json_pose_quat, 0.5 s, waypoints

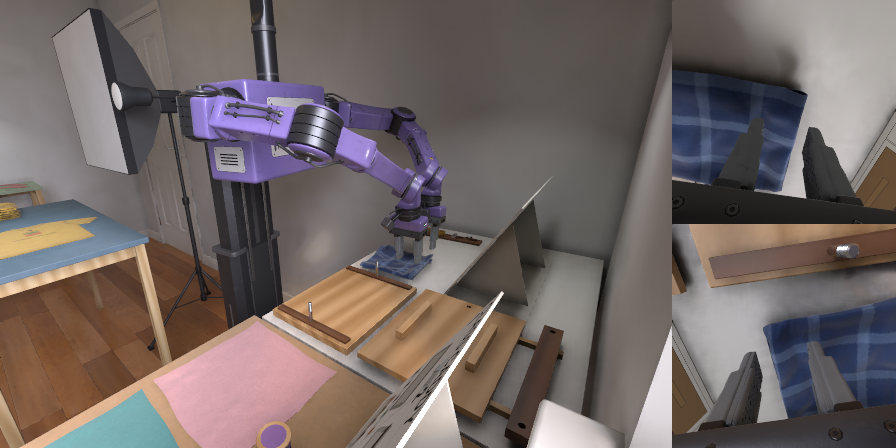R 443 85 849, 1 9 -100, -99 10 0, 44. L 455 202 848, -1 -10 -99, 99 -10 0, 38. Base. Camera 721 -742 1239, -50 80 -32, 85 52 -3
{"right": {"position": [0.443, 0.085, 0.849], "rotation": [0.036, -0.668, 0.742, 0.032], "gripper": 0.044}, "left": {"position": [0.455, 0.202, 0.848], "rotation": [0.034, 0.741, 0.670, -0.039], "gripper": 0.038}, "base": [0.000, 0.000, 0.000]}

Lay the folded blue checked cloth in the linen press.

{"right": {"position": [0.446, 0.088, 0.822], "rotation": [0.037, -0.668, 0.742, 0.032]}, "left": {"position": [0.459, 0.205, 0.823], "rotation": [0.034, 0.743, 0.667, -0.039], "gripper": 0.044}}
